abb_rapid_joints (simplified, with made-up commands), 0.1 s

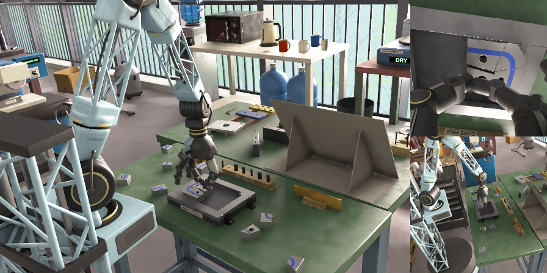R joints 28 19 24 137 -18 28 -75, 481 -55 72, -2 -1 -100, 9 100 -1, 0, tips 0 -19 176, 30 95 176, 0 -2 167, -30 94 176. Torso joints 492. Camera -524 -843 767, 74 56 -38, 57 -82 -9
MoveAbsJ [28.4,18.8,23.8,137.0,-17.9,27.8,-74.6], v10, fine, tool0;
g_MoveTo 0.0;
Set_thumb [0.0,-18.9,175.5];
Set_index [30.3,94.6,176.1];
Set_middle [0.0,-1.5,166.6];
Set_ring [-30.3,94.4,176.3];
Set_torso [491.7];

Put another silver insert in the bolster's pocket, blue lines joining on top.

MoveAbsJ [28.7,18.7,24.5,137.2,-17.2,27.8,-75.3], v30, fine, tool0;
Set_thumb [0.0,3.3,165.1];
Set_index [30.3,95.0,176.0];
Set_middle [0.0,-5.2,165.2];
